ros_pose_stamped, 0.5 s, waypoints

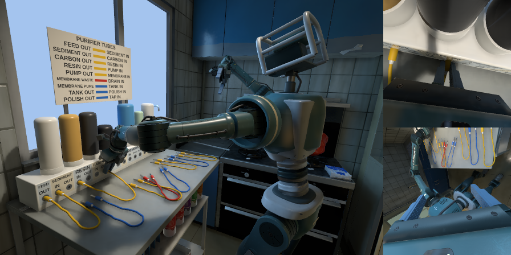R 452 -69 437, -32 65 -69, 35 -60 -72, 110. L 536 539 48, 44 20 -87, 41 -91 0, 12. Base. Camera -295 777 431, 74 -64 -22, -65 -76 4
right_pose: {position: {x: 0.4519, y: -0.0693, z: 0.4371}, orientation: {x: -0.890, y: -0.231, z: 0.081, w: 0.385}}
right_gripper: {position: 0.1100}
left_pose: {position: {x: 0.5361, y: 0.5393, z: 0.0484}, orientation: {x: -0.946, y: -0.202, z: -0.246, w: 0.054}}
left_gripper: {position: 0.0124}
base: {forward: 0.0000, left: 0.0000, turn_left: 0.000}

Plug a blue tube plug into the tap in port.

right_pose: {position: {x: 0.4503, y: -0.0693, z: 0.4367}, orientation: {x: -0.890, y: -0.231, z: 0.080, w: 0.385}}
left_pose: {position: {x: 0.5348, y: 0.5378, z: 0.0504}, orientation: {x: -0.946, y: -0.201, z: -0.250, w: 0.056}}
left_gripper: {position: 0.0264}
